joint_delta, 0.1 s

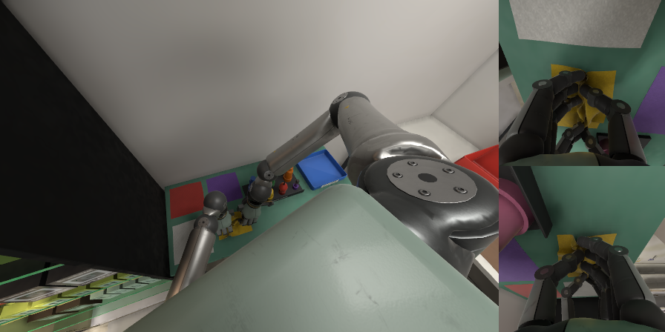R joints 68 49 -123 113 -30 -25 -26, 345 -174 29, 7 27 -96, -96 27 0, 0, tips 0 -5 143, 23 2 145, 0 11 147, -23 3 145. L joints 5 -7 -43 84 -5 -94 -149, 366 -83 17, -4 1 -100, 95 -30 -4, 0, tips 0 6 142, 23 -5 144, 0 -12 146, -23 -5 145. Torso joints 870. Base. Camera 108 -48 807, 48 -32 -82, -55 -83 0

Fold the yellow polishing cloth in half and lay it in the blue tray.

R509488503507469486528500t500506497i500500500m500492497r500500500 L483499520521495504491500t500496499i500500501m500508497r500500500
